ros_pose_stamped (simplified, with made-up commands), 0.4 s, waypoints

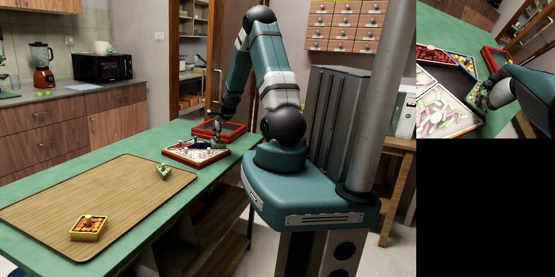R 141 -541 73, 5 3 -100, 4 -100 -3, 5, tips 15 35 123, 22 57 126, 4 53 123. Base. Camera 354 680 519, -13 -93 -34, -99 12 4
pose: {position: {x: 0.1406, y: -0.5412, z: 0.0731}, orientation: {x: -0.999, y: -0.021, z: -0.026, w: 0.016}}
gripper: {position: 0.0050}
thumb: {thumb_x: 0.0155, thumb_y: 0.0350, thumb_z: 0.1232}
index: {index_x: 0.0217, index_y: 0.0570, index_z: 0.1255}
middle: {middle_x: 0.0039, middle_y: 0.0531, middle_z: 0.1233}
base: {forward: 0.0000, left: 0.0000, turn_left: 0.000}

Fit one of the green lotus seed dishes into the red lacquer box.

pose: {position: {x: 0.1357, y: -0.5392, z: 0.0586}, orientation: {x: -0.999, y: -0.021, z: -0.025, w: 0.017}}
gripper: {position: 0.0000}
thumb: {thumb_x: 0.0180, thumb_y: 0.0440, thumb_z: 0.1204}
index: {index_x: 0.0205, index_y: 0.0462, index_z: 0.1216}
middle: {middle_x: 0.0040, middle_y: 0.0525, middle_z: 0.1230}
